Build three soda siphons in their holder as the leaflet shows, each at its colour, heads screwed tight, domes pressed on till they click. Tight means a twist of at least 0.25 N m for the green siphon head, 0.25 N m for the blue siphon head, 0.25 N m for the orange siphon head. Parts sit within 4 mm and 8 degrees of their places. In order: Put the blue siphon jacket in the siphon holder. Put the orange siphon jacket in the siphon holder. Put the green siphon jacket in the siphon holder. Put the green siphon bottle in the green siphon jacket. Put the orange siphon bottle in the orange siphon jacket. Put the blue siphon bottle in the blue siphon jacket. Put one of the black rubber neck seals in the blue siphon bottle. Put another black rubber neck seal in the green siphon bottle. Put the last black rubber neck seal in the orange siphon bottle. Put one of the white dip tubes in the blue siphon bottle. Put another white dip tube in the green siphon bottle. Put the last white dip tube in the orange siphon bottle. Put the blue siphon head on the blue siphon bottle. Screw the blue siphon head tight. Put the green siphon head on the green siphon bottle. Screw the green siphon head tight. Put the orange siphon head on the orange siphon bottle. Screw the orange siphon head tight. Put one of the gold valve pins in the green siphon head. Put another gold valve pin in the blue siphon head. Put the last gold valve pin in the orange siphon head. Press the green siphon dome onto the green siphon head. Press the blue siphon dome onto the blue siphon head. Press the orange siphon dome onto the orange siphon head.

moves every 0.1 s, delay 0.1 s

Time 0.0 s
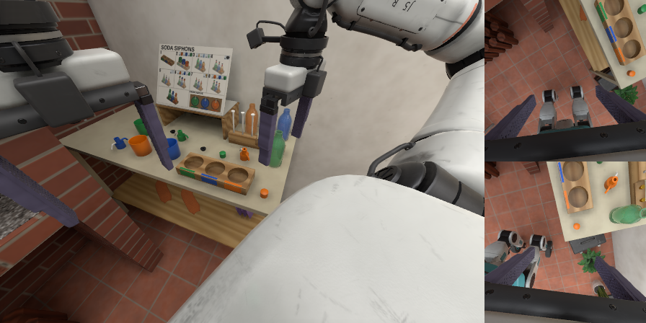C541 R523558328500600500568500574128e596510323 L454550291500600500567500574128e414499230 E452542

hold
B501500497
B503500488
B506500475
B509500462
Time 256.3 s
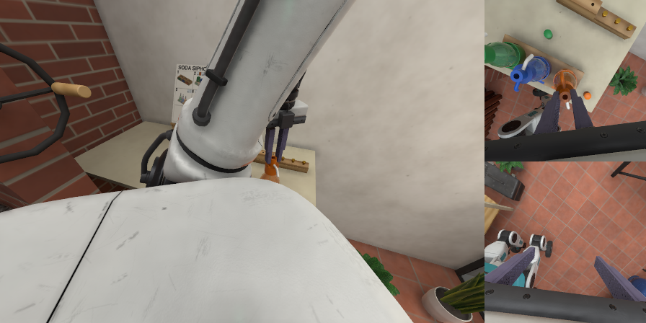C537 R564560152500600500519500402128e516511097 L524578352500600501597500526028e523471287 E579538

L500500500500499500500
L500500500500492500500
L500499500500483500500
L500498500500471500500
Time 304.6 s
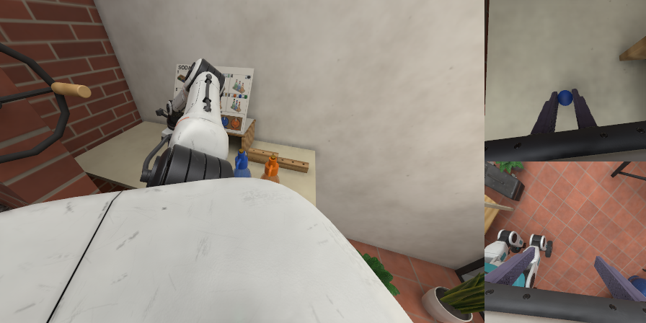C537 R564560152500600500519500402128e516511097 L411617421467594509524500597029e479519363 E579538

L505442496499495500500
L513444490499494500500
L523449483500493500500
L534460476500492500500
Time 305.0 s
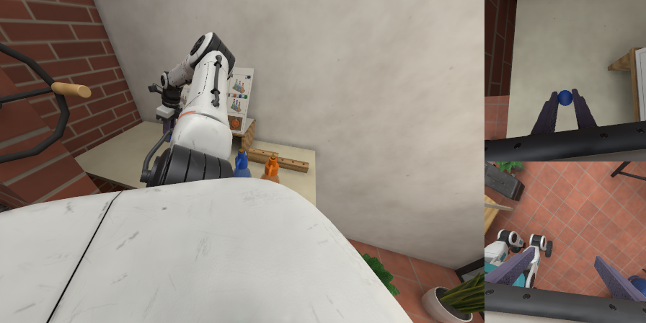C537 R564560152500600500519500402128e516511097 L415592417466594506516499599029e488505358 E579538

L542471471499492500500
L546478468498493500500
L548482466499493500500
L549485466499493500500
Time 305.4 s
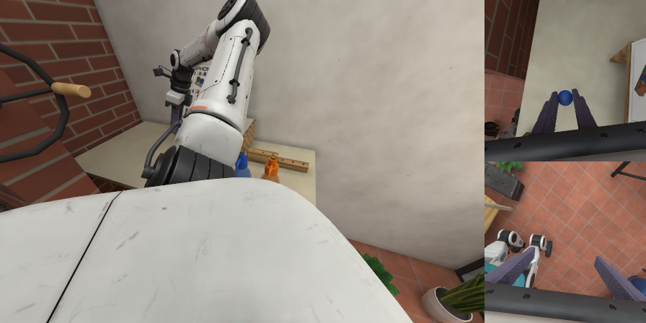C537 R564560152500600500519500402128e516511097 L431580406465594503506499600029e503496350 E579538

L549485466499493499500
L549485466498492499500
L549485466499492499500
L549485466499493500500
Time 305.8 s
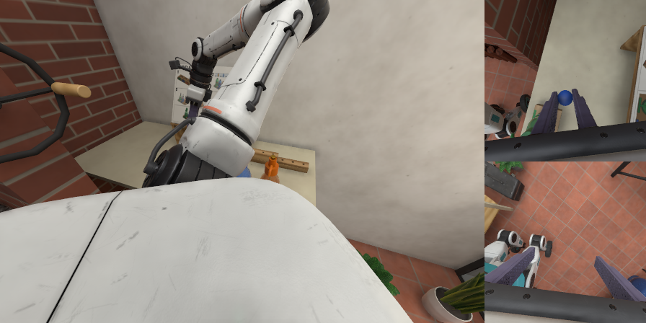C537 R564560152500600500519500402128e516511097 L455571389465594499494499600029e527490331 E579538

L549484466499494500500
L549484466499494500500
L549485466499493499500
L548485467498494499500
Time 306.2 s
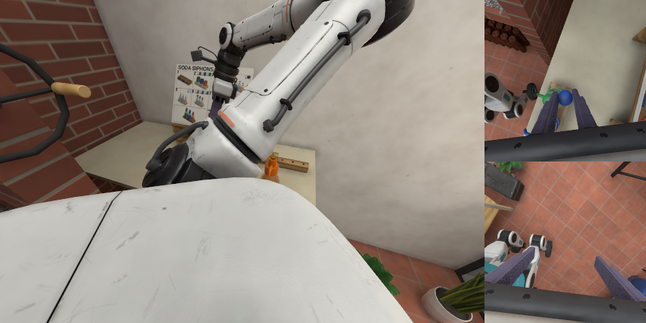C537 R564560152500600500519500402128e516511097 L474565376465594496486499599029e538490316 E579538

L546487469498495499500
L538496473499495500500
L528506480499495500500
L517514489
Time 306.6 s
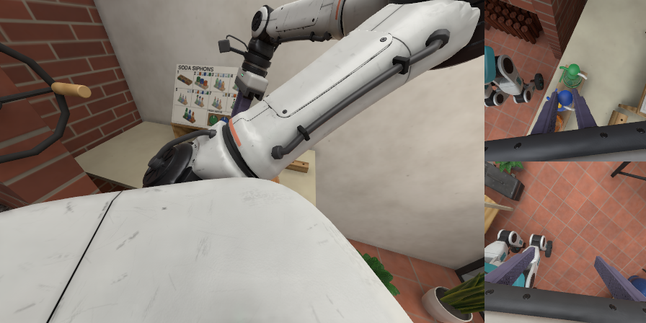C537 R564560152500600500519500402128e516511097 L494560363466594493478499597029e547494299 E579538

L507517496500498499500
L502512499
L500504500500500500500
L500500500
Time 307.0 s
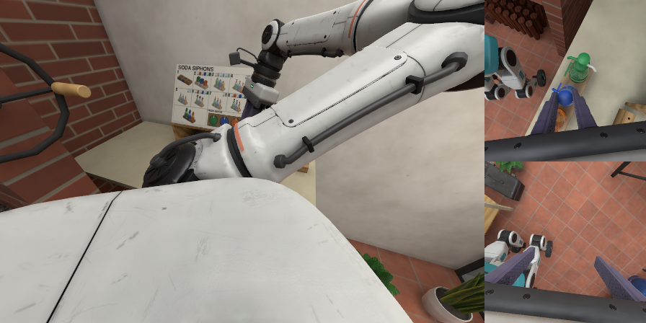C537 R564560152500600500519500402128e516511097 L498566359467594491474500597029e549497296 E579538

hold
L500501500
L500507500
L500513500
